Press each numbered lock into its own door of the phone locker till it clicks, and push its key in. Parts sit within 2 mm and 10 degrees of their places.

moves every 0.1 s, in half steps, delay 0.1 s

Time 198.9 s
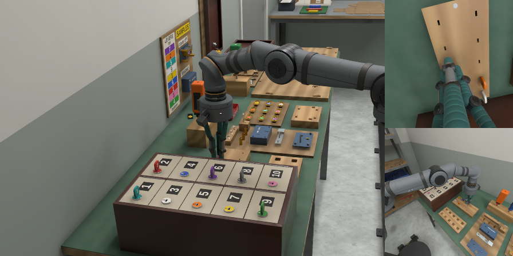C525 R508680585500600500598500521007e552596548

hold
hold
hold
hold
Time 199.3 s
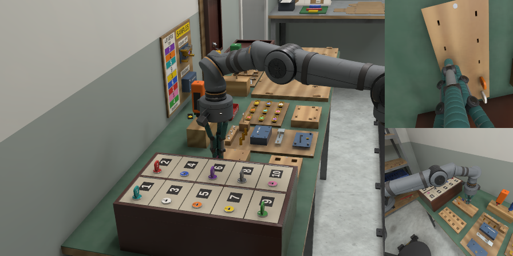C525 R508680585500600500598500521006e552596548

hold
R500488500
R500472498
R501448494
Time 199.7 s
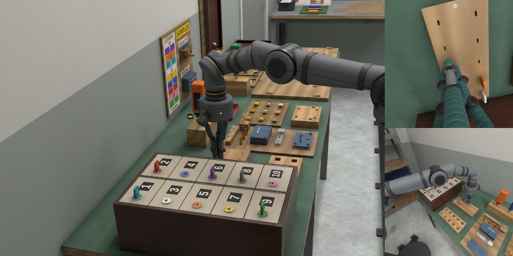C525 R507680585500600500598500521006e552596548

R506428485
R518416460
R527414431e520416425
R534426408
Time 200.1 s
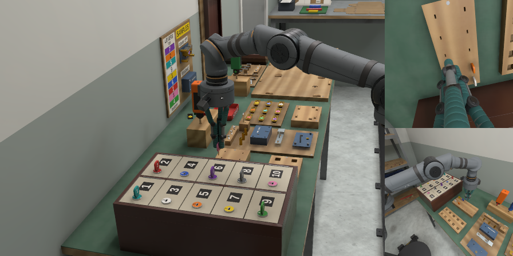C525 R509665582499600500598501521006e553583543

R539442397500498496500
R543456395
R545464393
R544470389
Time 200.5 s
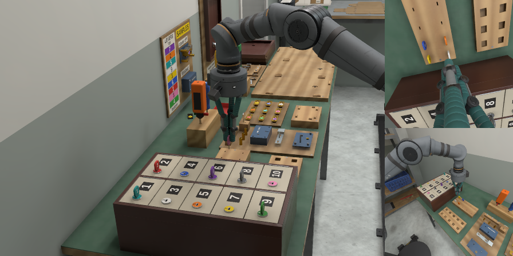C525 R517652561499600500598501522006e561566522

R544472387
R544474387500498498500
R546476386
R546480386
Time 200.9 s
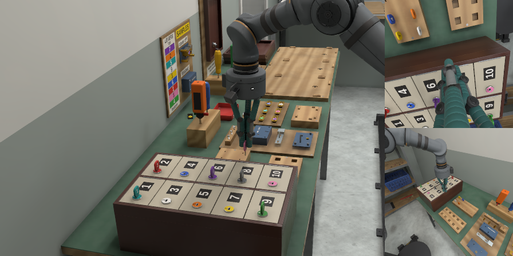C525 R526645536499600501597501522006e572554502

R544486389e550474422
R540498399
R533510416
R519516450
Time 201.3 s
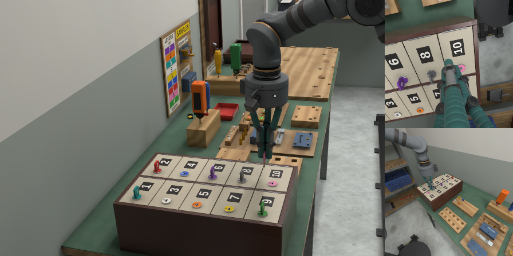C525 R537642510499600501597501523006e585546482

R506518479
R502512496498500498500
hold
hold
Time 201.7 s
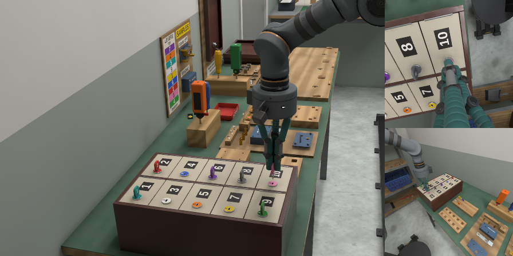C525 R539645506500600500597500523006e585546481

hold
hold
R498504498
R498508496
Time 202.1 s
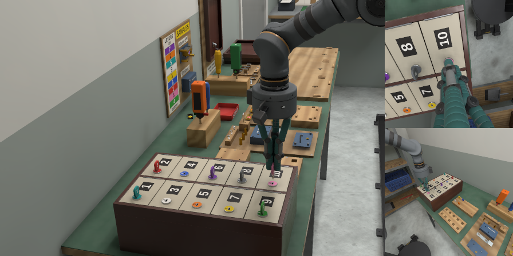C525 R538645506500600500597500523006e585546481

R498512498
R498512500
R500512500
R502510500
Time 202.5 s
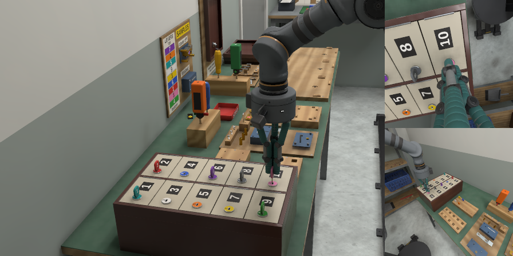C525 R538648505500600500597500523006e584547481

R500510500
R500510500
R500512500
R500512500
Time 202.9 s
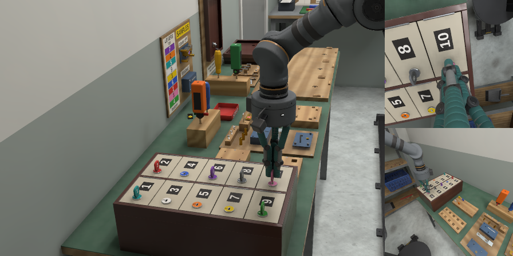C525 R538651505500600500597500523006e584548481

R500512500
R500510500
hold
hold
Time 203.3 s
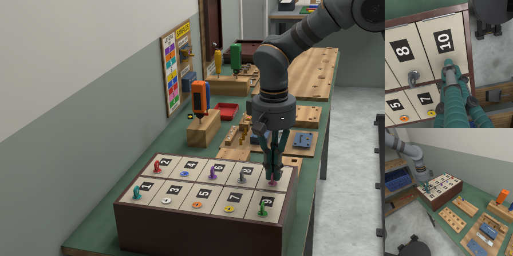C525 R538652505500600500597500523006e583549482

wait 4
R500500500
hold
hold
hold
R500500500500500500515
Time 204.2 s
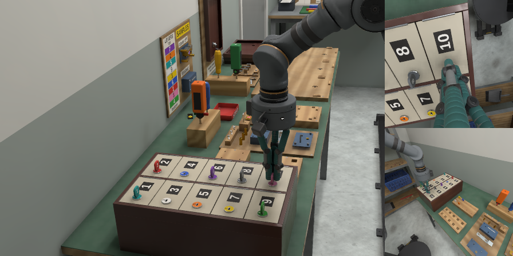C525 R538652505500600500597500523006e583549482

hold
hold
hold
hold
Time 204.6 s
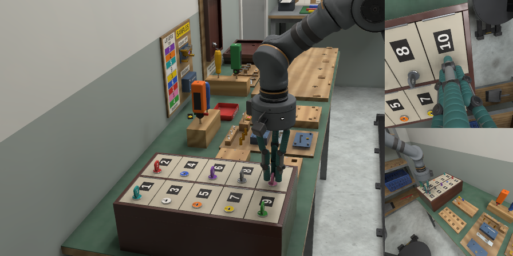C525 R538652505500600500597500523021e583549482

hold
R500496500
R500488500
R500474502
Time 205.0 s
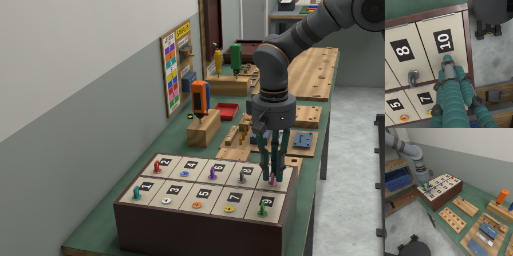C525 R538651505500600500597500523021e584548481

R499460506
R492458521
R484476554
R472502581
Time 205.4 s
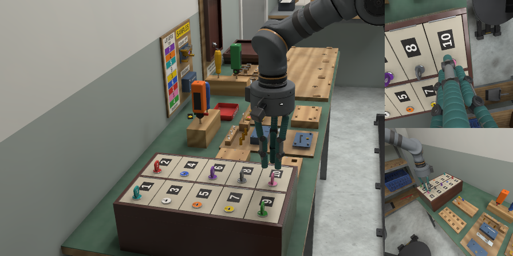C525 R537643509500600500597500523021e585546482

R468526598
R469538604
R469540604500502502500
R467540606
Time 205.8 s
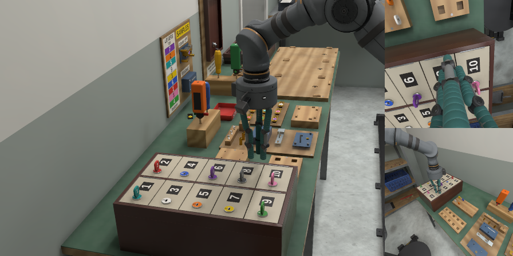C525 R530650533501600500597499522021e573554500

R467542606
R467542606e462556580
R467544604e464564580
R470548598502502502500
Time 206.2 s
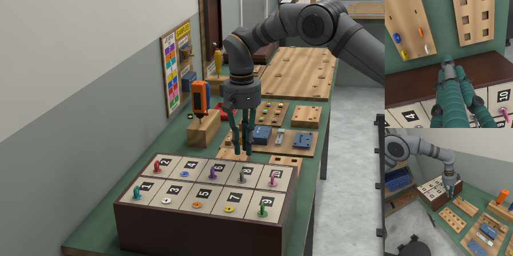C525 R523659556501600499598499522021e563567519

R475556585
R479556563
R487546534
R493530511
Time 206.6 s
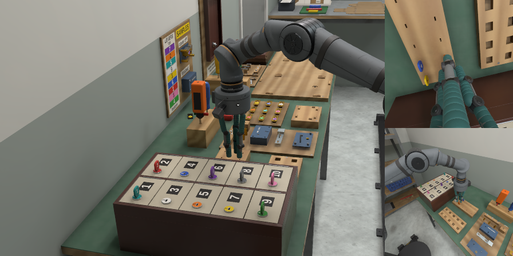C525 R519669570501600499598499521021e559576530

hold
hold
hold
hold
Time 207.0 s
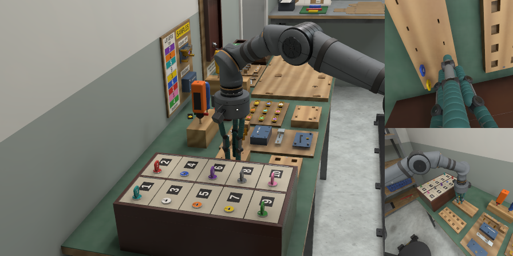C525 R519672570500600500598500521021e558579531

R498514498
R498526498
R498532500
R500532500
